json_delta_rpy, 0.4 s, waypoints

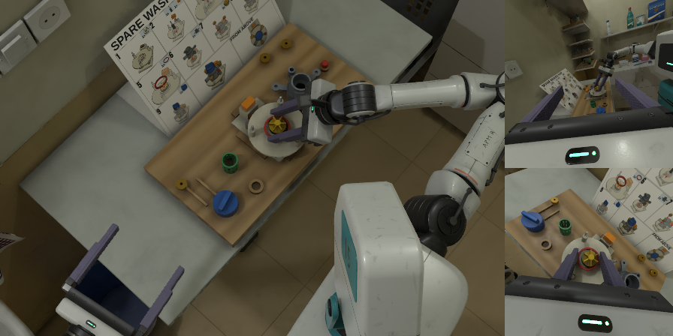R 438 -308 111, 58 23 -78, 49 -86 12, 52. L 432 108 328, 7 -100 -7, -99 -6 -9, 128. Camera 90 216 1493, 22 -28 -93, -81 -58 -2

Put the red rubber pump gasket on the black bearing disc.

{"right": {"position": {"x": 2.5, "y": -4.9, "z": -2.7}, "rotation": {"roll": 0.0, "pitch": -0.1, "yaw": 0.0}, "grip": 0.25}, "left": {"position": {"x": 0.1, "y": -0.2, "z": 0.0}, "rotation": {"roll": 0.0, "pitch": 0.0, "yaw": -0.2}}}
